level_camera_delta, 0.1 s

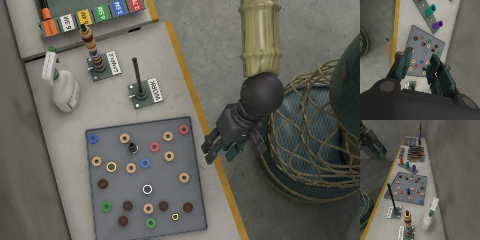R 119 1054 185, -29 89 -35, -91 -36 -18, 44. Camera 1371, 2 97 24, 100 -2 0

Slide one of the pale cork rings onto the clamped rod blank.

R483524513487532501500
